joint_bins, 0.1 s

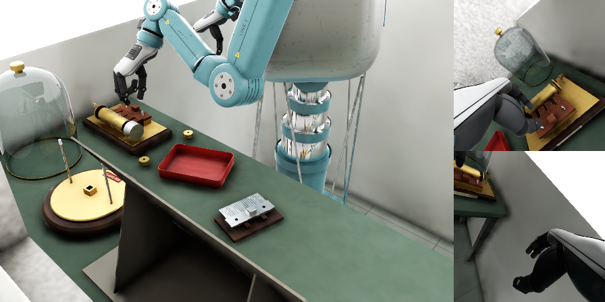R joints -2 13 -43 134 -22 -91 39, 323 -89 95, 0 0 -100, 100 0 0, 55, tips 15 12 124, 21 82 126, 4 82 125. L joints 19 14 -30 114 -21 -115 79, 428 232 98, 0 0 -100, -50 -87 0, 13, tips 15 -27 124, 16 -66 125, 6 -43 74. Torso joints 310. Base. Camera -24 1139 617, 19 -80 -57, -98 -22 -1

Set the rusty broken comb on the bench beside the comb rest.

128 128 128 128 128 128 128 147 128 128 128 128 128 128 128 128 128 129 125 127 124 126 130 129 36 128 128 128 128 128 128 128 128 128 128 128 128 128
